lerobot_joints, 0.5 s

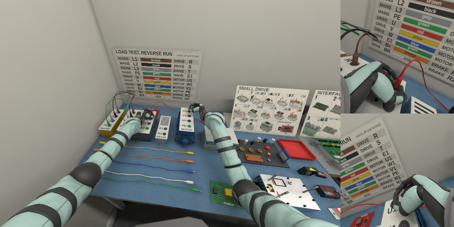R joints 32 14 3 89 37 -46 79, 663 -196 171, 57 74 -34, 79 -61 0, 0, tips 15 34 91, 17 43 92, 5 37 63. L joints 54 11 -27 45 38 -15 76, 723 30 92, 39 -82 -41, -90 -43 -1, 10, tips 15 -24 90, 15 -55 91, 5 -36 62. Torso joints 267. Base. Head -7 36. Camera 134 -11 602, 74 -10 -66, -12 -99 1
{"right_j1.pos": 31.5, "right_j2.pos": 13.9, "right_j3.pos": 2.5, "right_j4.pos": 88.6, "right_j5.pos": 36.9, "right_j6.pos": -46.4, "right_j7.pos": 79.5, "right_grip.pos": 0, "right_thumb_x.pos": 14.7, "right_thumb_y.pos": 34.5, "right_thumb_z.pos": 91.1, "right_index_x.pos": 16.8, "right_index_y.pos": 43.4, "right_index_z.pos": 92.3, "right_middle_x.pos": 5.4, "right_middle_y.pos": 36.8, "right_middle_z.pos": 62.6, "left_j1.pos": 54.4, "left_j2.pos": 11.1, "left_j3.pos": -27.0, "left_j4.pos": 44.6, "left_j5.pos": 38.1, "left_j6.pos": -15.3, "left_j7.pos": 75.8, "left_grip.pos": 12, "left_thumb_x.pos": 14.7, "left_thumb_y.pos": -23.6, "left_thumb_z.pos": 90.2, "left_index_x.pos": 14.6, "left_index_y.pos": -55.3, "left_index_z.pos": 91.1, "left_middle_x.pos": 5.2, "left_middle_y.pos": -36.1, "left_middle_z.pos": 62.0, "t1.pos": 267.3, "forward.pos": 0.0, "left.pos": 0.0, "turn_left.pos": 0.0, "pan.pos": -6.9, "tilt.pos": 35.5}

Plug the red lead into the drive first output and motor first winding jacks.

{"right_j1.pos": 31.1, "right_j2.pos": 14.0, "right_j3.pos": 2.2, "right_j4.pos": 87.4, "right_j5.pos": 36.9, "right_j6.pos": -44.5, "right_j7.pos": 78.3, "right_grip.pos": 0, "right_thumb_x.pos": 14.6, "right_thumb_y.pos": 35.9, "right_thumb_z.pos": 89.3, "right_index_x.pos": 16.8, "right_index_y.pos": 39.7, "right_index_z.pos": 90.3, "right_middle_x.pos": 5.4, "right_middle_y.pos": 36.9, "right_middle_z.pos": 57.4, "left_j1.pos": 54.4, "left_j2.pos": 11.1, "left_j3.pos": -27.0, "left_j4.pos": 44.6, "left_j5.pos": 38.1, "left_j6.pos": -15.3, "left_j7.pos": 75.8, "left_grip.pos": 12, "left_thumb_x.pos": 14.9, "left_thumb_y.pos": -24.1, "left_thumb_z.pos": 89.8, "left_index_x.pos": 14.6, "left_index_y.pos": -55.2, "left_index_z.pos": 91.0, "left_middle_x.pos": 5.2, "left_middle_y.pos": -36.2, "left_middle_z.pos": 62.2, "t1.pos": 267.3, "forward.pos": 0.1, "left.pos": 0.0, "turn_left.pos": 0.0, "pan.pos": -6.9, "tilt.pos": 35.6}
